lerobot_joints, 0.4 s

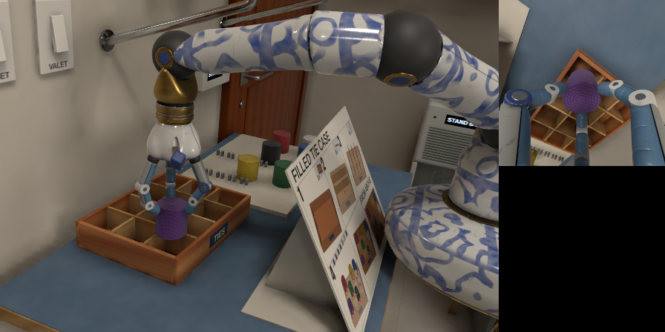R joints -58 66 -64 69 58 77 -6, 573 272 954, -1 0 -100, 100 7 -1, 49, tips 0 -33 146, 28 17 145, -28 16 145. Torso joints 580. Base. Camera 213 905 1337, 31 -87 -39, -92 -37 10
{"j1.pos": -57.6, "j2.pos": 66.2, "j3.pos": -63.5, "j4.pos": 68.7, "j5.pos": 57.6, "j6.pos": 77.2, "j7.pos": -5.5, "grip.pos": 34, "thumb_x.pos": 0.0, "thumb_y.pos": -32.7, "thumb_z.pos": 145.5, "index_x.pos": 27.5, "index_y.pos": 16.6, "index_z.pos": 145.4, "middle_x.pos": -28.1, "middle_y.pos": 16.3, "middle_z.pos": 145.4, "t1.pos": 580.1, "forward.pos": 0.0, "left.pos": 0.0, "turn_left.pos": 0.0}

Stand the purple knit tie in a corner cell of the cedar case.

{"j1.pos": -58.0, "j2.pos": 66.8, "j3.pos": -63.2, "j4.pos": 69.7, "j5.pos": 57.8, "j6.pos": 75.5, "j7.pos": -5.8, "grip.pos": 24, "thumb_x.pos": 0.0, "thumb_y.pos": -9.6, "thumb_z.pos": 136.5, "index_x.pos": -1.9, "index_y.pos": -1.0, "index_z.pos": 129.9, "middle_x.pos": 1.6, "middle_y.pos": -1.5, "middle_z.pos": 129.8, "t1.pos": 580.1, "forward.pos": 0.1, "left.pos": 0.2, "turn_left.pos": 0.0}
